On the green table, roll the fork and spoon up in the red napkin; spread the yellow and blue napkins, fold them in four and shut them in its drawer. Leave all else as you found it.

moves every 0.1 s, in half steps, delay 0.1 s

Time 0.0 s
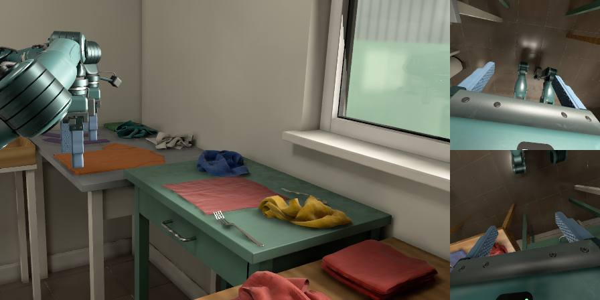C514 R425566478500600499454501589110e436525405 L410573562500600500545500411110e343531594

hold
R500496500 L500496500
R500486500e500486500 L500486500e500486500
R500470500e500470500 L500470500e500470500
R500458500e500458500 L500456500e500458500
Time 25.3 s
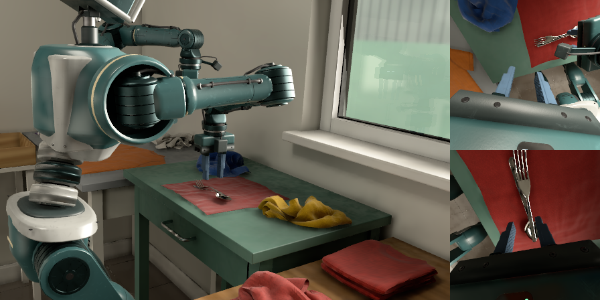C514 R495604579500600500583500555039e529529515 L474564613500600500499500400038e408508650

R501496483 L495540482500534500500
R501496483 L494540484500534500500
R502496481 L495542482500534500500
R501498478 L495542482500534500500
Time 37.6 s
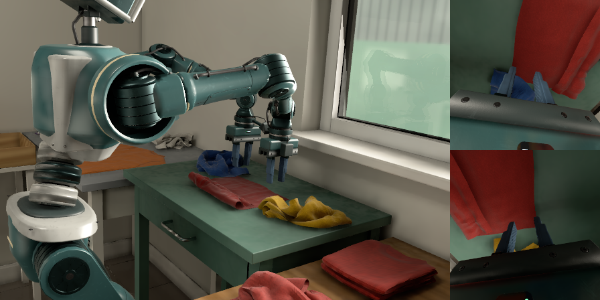C514 R541609584498600499582502556034e527525517 L518609621498600499417498444034e450526632

hold
hold
R498500499
R498504499 L500502500
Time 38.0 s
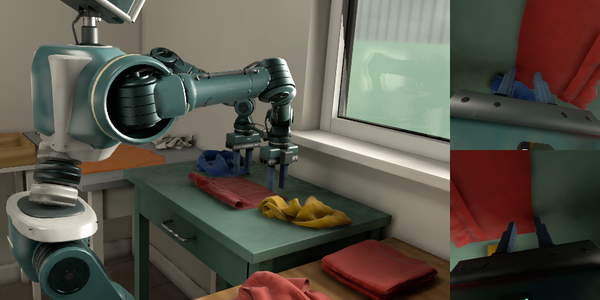C514 R542612584500600500583500556034e527526517 L518612621500600501417500444034e450527632

R498512499 L498512499
R495522496 L496522498
R495524496 L496524498
R497522497 L499522497
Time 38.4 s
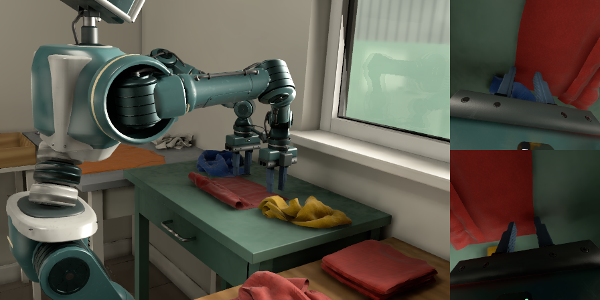C514 R541615584500600500583500556034e528528517 L518615621500600501417500444034e450529632

R500516500 L501518498
R500514500 L500514500
R500510500 L499510502
R498506499 L500508500
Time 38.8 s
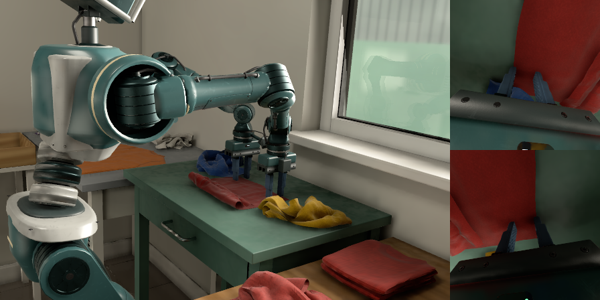C514 R541618584500600500583500556034e528529518 L518618620500600501417500444034e451531632

R500506500 L500506500
hold
hold
hold
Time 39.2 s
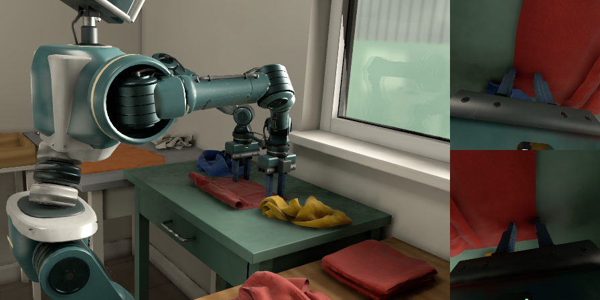C514 R541618584500600500583500556034e528530518 L518619620500600501417500444034e451531632

R496504498500500500493 L498502499500500500493
R495504497500500500490 L496504498500500500490e500496500
R495504496 L496504498e501494498
R495504496500500500493 L495504496
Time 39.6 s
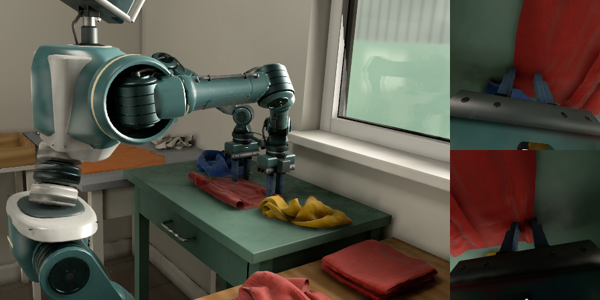C514 R540618583500600500583500556024e528529518 L517619620500600501417500444034e451531632

R495504496 L495504496
R497504497500500500496 L495504497500500500490
R495504496 L495504497
R495504496500500500496 L496504498500500500492
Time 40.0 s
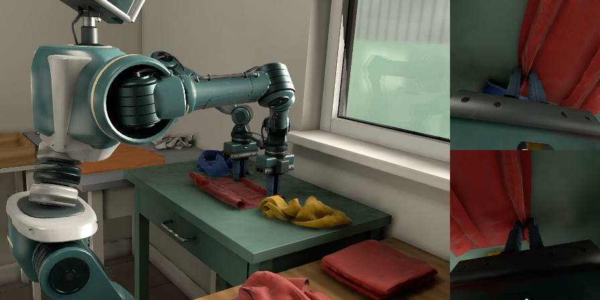C514 R539618583500600500583500556013e528529517 L516619619500600500417500444016e450530632

R495504496 L495504497499500502492
R495504496499500502497 L495504497500498500497
R495504496 L495504497
R495504496500500500495 L495504497
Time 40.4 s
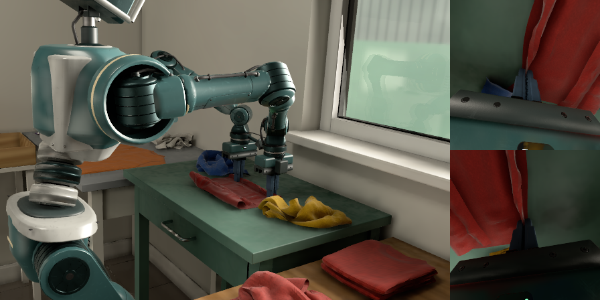C514 R539618582500600500582500557002e528528516 L515619619500600500417500444002e450530632

R494504495 L495504497499500502500
L495504497
R497504497
hold
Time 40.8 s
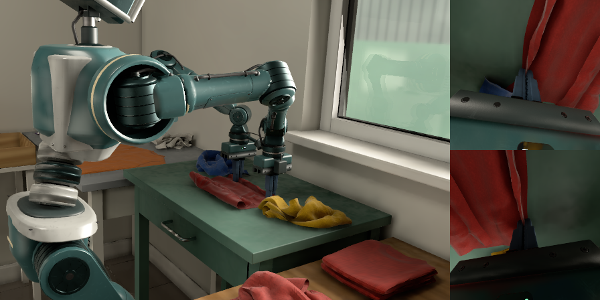C514 R538618582500600501582499557002e528528516 L515619618500600500417500444002e449529633

hold
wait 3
R493500497501502498500 L493498497503500499500
R488494492502500496500 L487494494503500497500e489490510
R484488491503500495500e506488483 L484488491504500495500e482488516
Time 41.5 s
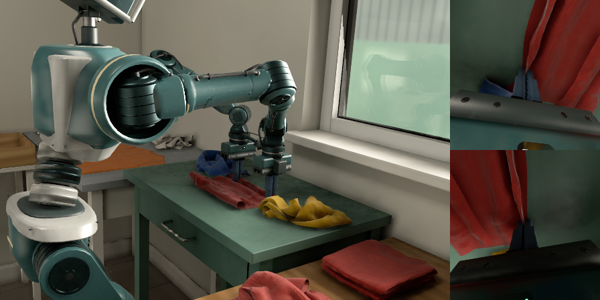C514 R537618581501600501583498556002e528526515 L514619618500600501417501444002e448528634

R484482491503500495500e507492479 L483482490503500495500e481488518
R483480490503500495500e509492476 L482478487503500495500e476488518
R483478490504500495500 L480478486504500495500e477484516
R480472486506500492500 L478472485506500492500e479472512
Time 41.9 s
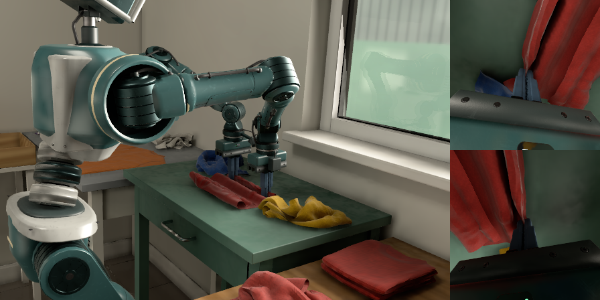C514 R533615579505600503582494556002e530524510 L510615616504600503417506444002e444525637

R478466485507500490500 L478464485508500488500
R476458485508500488500 L476458485509500486500
R474456484510500489500 L475458482508500488500
R473462483510500487500 L473464481508500488500
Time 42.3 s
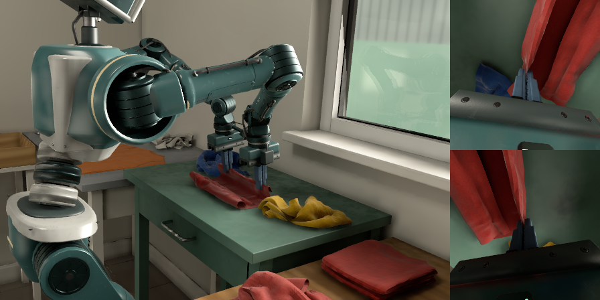C514 R529607576513599509582484556002e530515505 L505607612513599509418516445002e438517639

R470472479509500486500 L472472480510500487500
R468484479509500486500e496478485 L470484479510500487500
R466492478509500486500e504496482 L467492476509500486500
R464496477510500487500 L463498474509500486500e489494504
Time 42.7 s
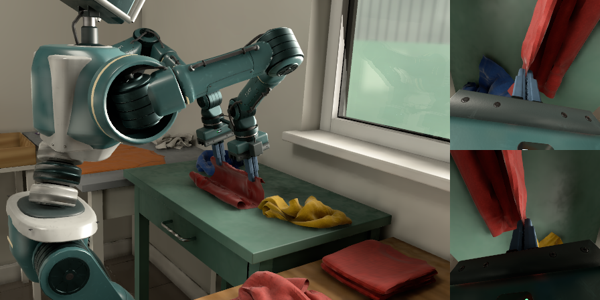C514 R522602571523596515579473554002e529510501 L499602608522596516420527446002e435511640

R461498475510500487500 L463498474510500487500e489506510
R463498476509500484500 L463498474511500485500
R463498476509500484500 L465498475511500485500
R466502478508500488500 L466504478508500488500
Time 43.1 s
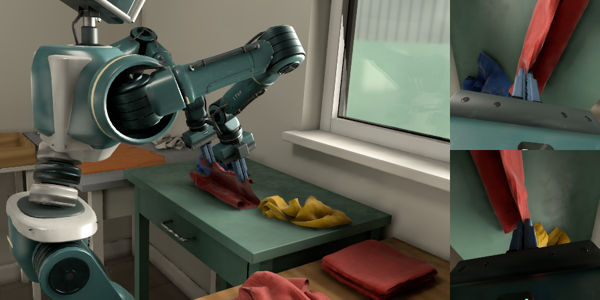C514 R515601566533592522576460552002e529508501 L491602603533592523424540449002e433512641

R468510479507500490500 L468510479507500490500
R468520479504502491500 L470520479506500492500
R470524479504502491500 L472526480506500492500
R473526481506500492500e496522531 L473526481506500492500
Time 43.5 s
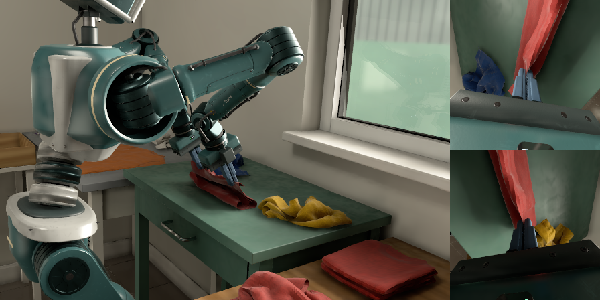C514 R508604562540588526573453549002e529511505 L485604598539588527427548451002e436515640

R476526485506500492500 L476524485506500492500
R482522487506500492500 L480522486505500494500
R485520489 L483522490504500495500
R486518491502500496500 L484520491504500495500
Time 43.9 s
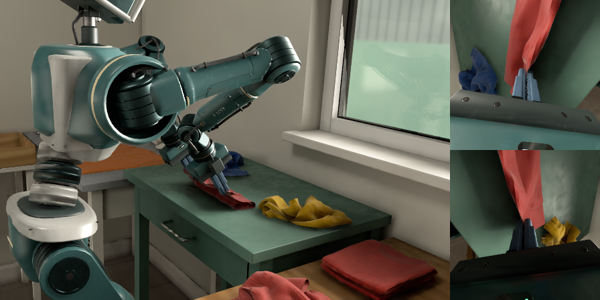C514 R504608559545584530570446547002e528516510 L480609595544585530430553453002e441520639

R488518492502500496500 L486518491504500495500
R490518493503500495500 L490516493
R494516495504500495500 L492516494502500496500
R496510498
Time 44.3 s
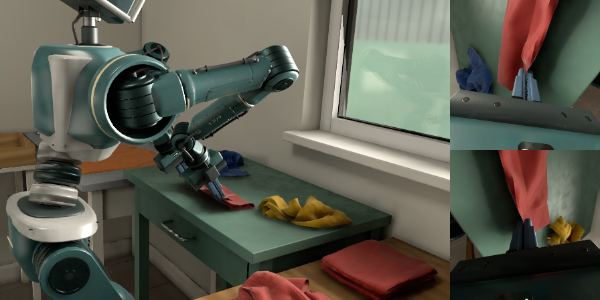C514 R501612557547582531568443546002e528521514 L477613593546583532432556454002e444525638

hold
R500500500
hold
hold
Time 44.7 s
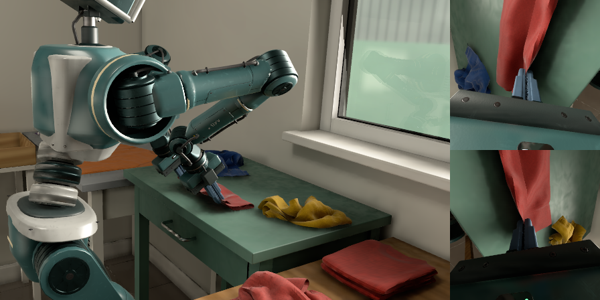C514 R501613557547582532568443546002e528522514 L477614593547582532432557454002e444526637

R496504498 L496504498
R495506496500500500518 L494508495502500501518e504516502
R495506496
hold
R500500500
